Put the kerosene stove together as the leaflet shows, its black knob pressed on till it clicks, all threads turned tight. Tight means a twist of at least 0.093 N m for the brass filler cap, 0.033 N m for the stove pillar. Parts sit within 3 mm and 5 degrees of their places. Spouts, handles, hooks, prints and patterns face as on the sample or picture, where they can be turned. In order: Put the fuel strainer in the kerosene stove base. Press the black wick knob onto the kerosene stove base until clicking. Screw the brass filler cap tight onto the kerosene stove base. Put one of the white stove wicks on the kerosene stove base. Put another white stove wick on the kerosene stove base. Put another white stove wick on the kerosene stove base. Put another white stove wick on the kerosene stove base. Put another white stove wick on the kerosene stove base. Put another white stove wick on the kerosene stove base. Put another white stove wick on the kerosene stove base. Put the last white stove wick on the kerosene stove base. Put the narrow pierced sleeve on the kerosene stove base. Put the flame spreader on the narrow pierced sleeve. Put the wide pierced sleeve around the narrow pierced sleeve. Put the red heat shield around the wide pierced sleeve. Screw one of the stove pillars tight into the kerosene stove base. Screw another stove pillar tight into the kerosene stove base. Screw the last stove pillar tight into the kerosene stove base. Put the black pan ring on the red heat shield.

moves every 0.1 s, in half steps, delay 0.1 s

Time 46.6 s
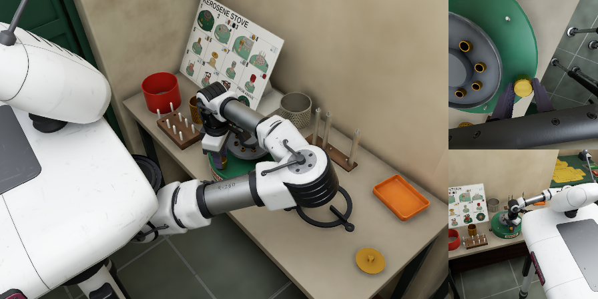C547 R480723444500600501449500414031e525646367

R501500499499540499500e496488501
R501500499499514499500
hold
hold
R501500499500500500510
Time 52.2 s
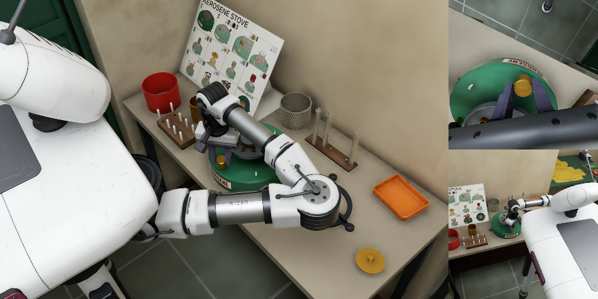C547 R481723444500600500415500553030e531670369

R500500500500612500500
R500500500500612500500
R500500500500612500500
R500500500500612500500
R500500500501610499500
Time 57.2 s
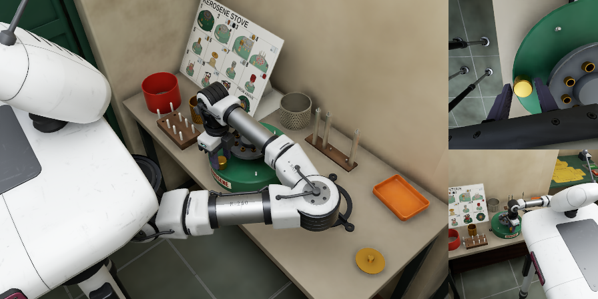C547 R481723444500600500549500587039e531675369

R500500500500388500500
R500500500500390500500e500502500
R500500500500390500500e499484499
R500500500500388500500
R500500500500388500500
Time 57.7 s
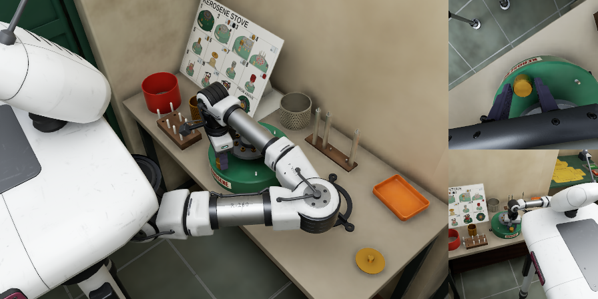C547 R481723444500600500449500586039e531676370

R500500500500388500500
R500500500499388499500e501488499
R500500500500388500500e500478494
R500500500500388500500
R500502500500398500500
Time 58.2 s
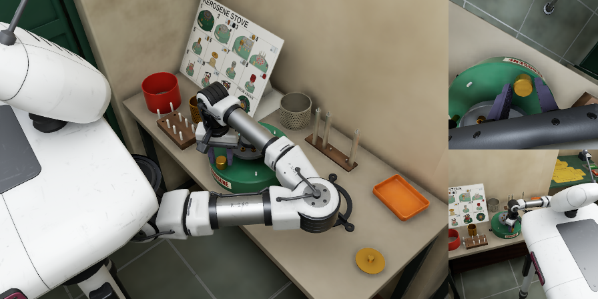C547 R481723444500600500400500499039e531676370

R500502500500416500500
R500500500500444500500
R500498500500476500500
hold
hold
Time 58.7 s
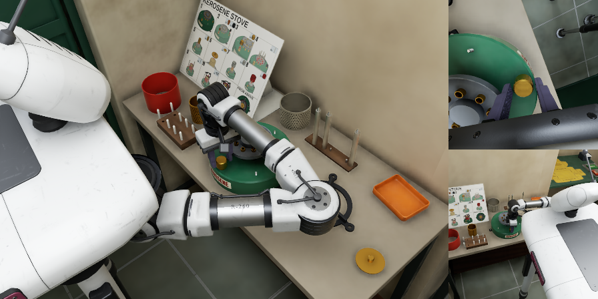C547 R481723444500600500410500456039e531678370

R500500500500500500483
hold
hold
hold
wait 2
R501500501500514500500
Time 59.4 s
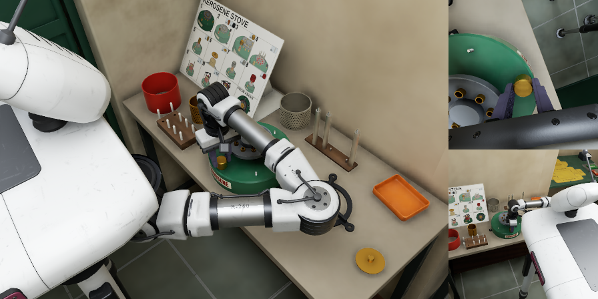C547 R481723444500600500410500456031e531678370

R501500501500540500500
R500500500500568500500
R500500500500592500500
R500500500500604500500
R500500500500608500500
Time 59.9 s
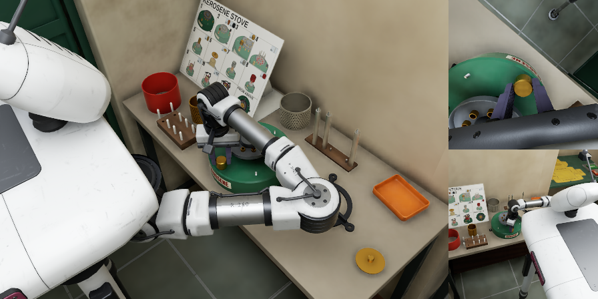C547 R481723444500600500405500531031e531674369

R500500500500608500500
R500500500500608500500
R500500500500608500500
R500500500500608500500
R500500500500608500500e497480497
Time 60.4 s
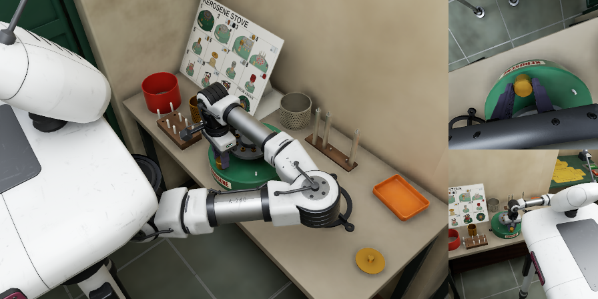C547 R481723444500600500477500597031e530667368

R500500500500608500500
R500500500500608500500
R500500500500608500500
R500500500500608500500
R500500500500608500500
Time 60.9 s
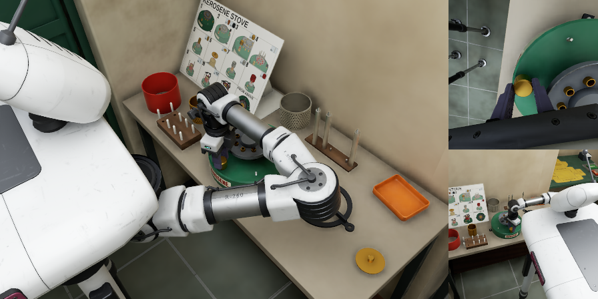C547 R481723444500600500563500578031e529660367

R500500500500608500500
R500500500500608500500
R500500500500610500500
R500500500500610500500
R500500500500612500500e492474500
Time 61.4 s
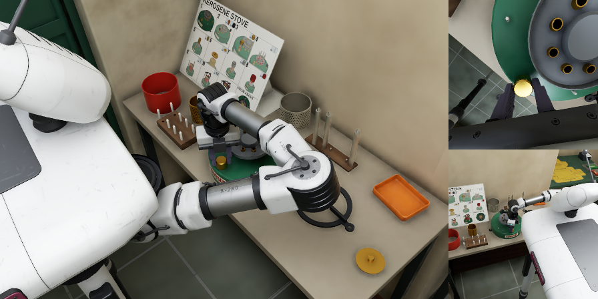C547 R481723444500600500599500490032e527651367

R500500500500612500500e500504503
R501500501500610500500e501506501
R501502501500614500500e500500500
R500502500500614500500e501506501
R500500500500612500500
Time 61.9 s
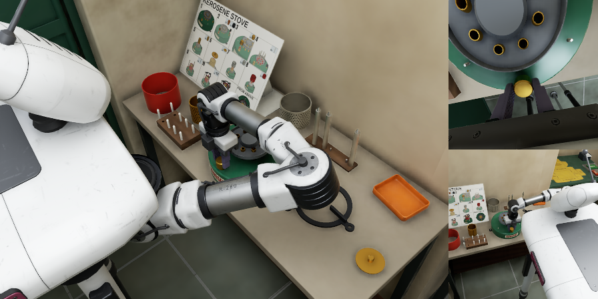C547 R481724444500600500534500406032e527652367

R500500500500612500500e497494500
R500500500501612499500e501508501
R500500500500602500500
R500500500500586500500
R500500500500558500500
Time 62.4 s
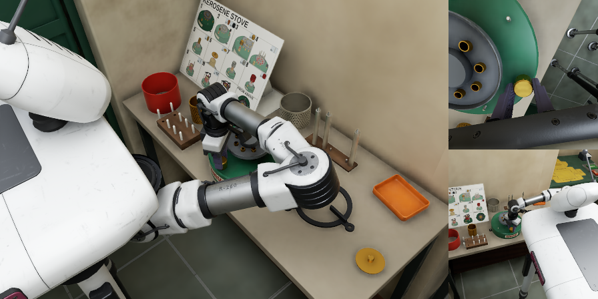C547 R481724444500600500450500413032e526649367

R500500500500530500500
hold
hold
R501500499500502500510
hold
hold
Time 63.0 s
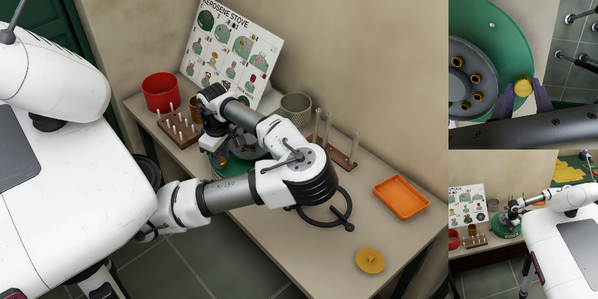C547 R481724444500600500445500417032e526648367

R500500500
R499500501500502500500
hold
hold
hold
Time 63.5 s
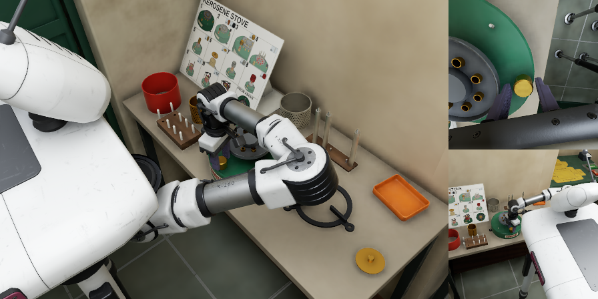C547 R481724444500600500444500417041e526648367

R500488500
R500474500e497496494
R496460507500496500500e496494504
R490456519500490500476
R481468540500480500500
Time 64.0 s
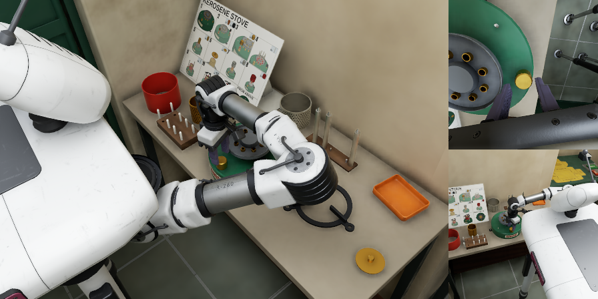C547 R480716446500600500447500415041e525646368

R473486557500472500500
R466500567500468500500
R465504571500466500500
R463506573500464500500
R465508571500464500500
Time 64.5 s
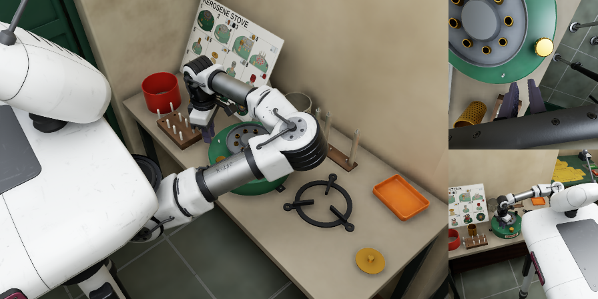C547 R471715464500600500474500403017e524647391

R465510571501464501500e487524582
R465510571503464500500e482526582
R465512571501464499500
R465510569500466500500
R469512561501470501500
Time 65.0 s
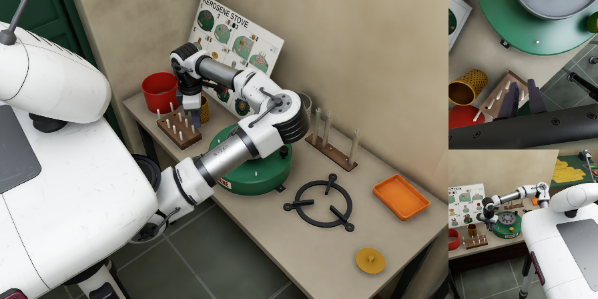C547 R461717483500600500508500400017e518652413

R474514550501474501500
R484518531501484499500
R493522513501494499500
R500514503
R500504500
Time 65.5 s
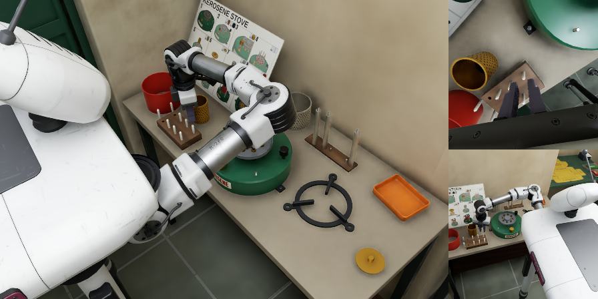C547 R457722491500600500520500402017e515656421

hold
hold
R500510500
R500520500
R499530499
R499536499
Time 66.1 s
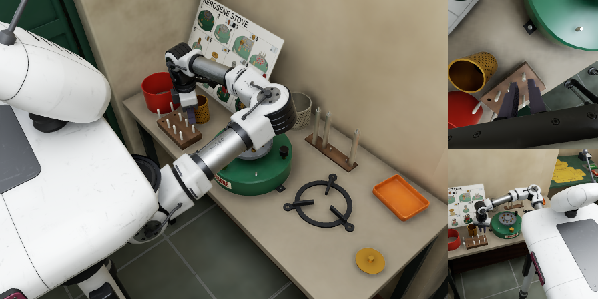C547 R457725491500600500520500402017e515657421

R499534499
R500526500
R500512500
hold
hold
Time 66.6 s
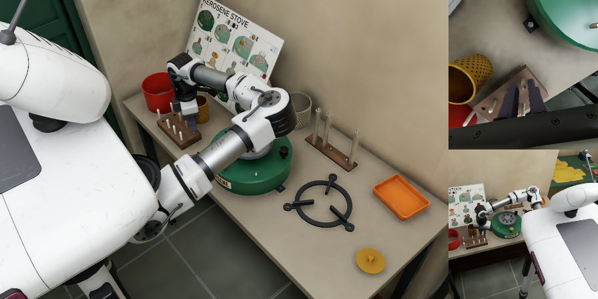C547 R457731490500600500520500402017e515660422

R501500501500500500497
R501500501500500500496
hold
hold
hold
R500500500500500500497
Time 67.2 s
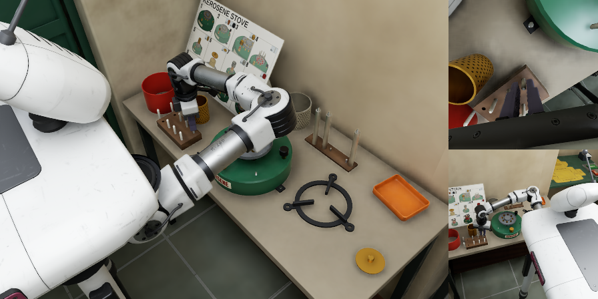C547 R457731491500600500520500402013e515660422

hold
R500500500500500500497
hold
hold
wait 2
R500488500
